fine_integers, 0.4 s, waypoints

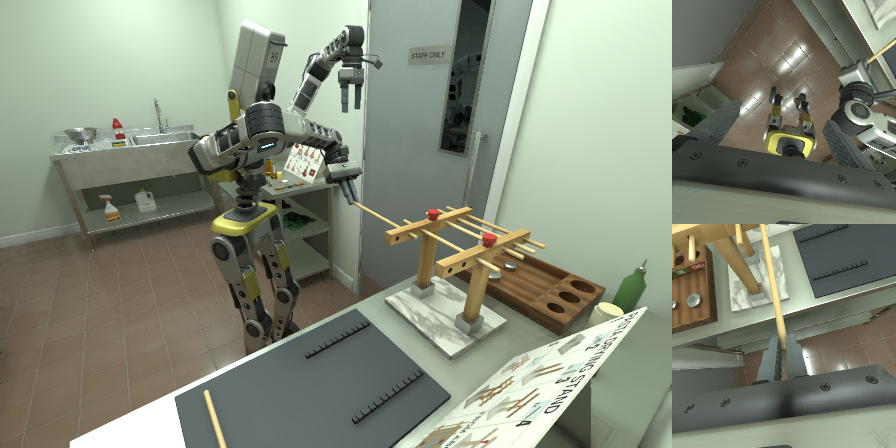R 475 -86 251, 53 -37 -76, -58 -82 0, 9. L 380 136 501, 0 0 -100, 0 -100 0, 110. Base. Camera 783 -926 602, -36 83 -44, 92 40 0
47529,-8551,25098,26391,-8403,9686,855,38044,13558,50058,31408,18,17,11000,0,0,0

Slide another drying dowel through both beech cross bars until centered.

58317,-16162,25129,26384,-8383,9716,0,38033,13580,50059,31406,15,18,11000,2,-1,0
